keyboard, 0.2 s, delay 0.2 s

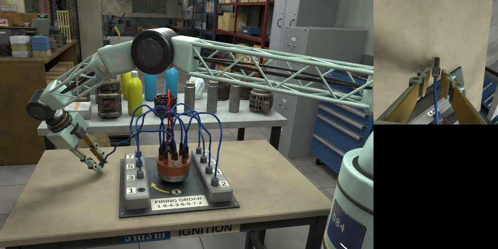R -340 603 1127, 42 84 35, 28 -48 83, 31. Base. Camera 655, 1 35 94, 100 -3 0

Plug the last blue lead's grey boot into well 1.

> x30
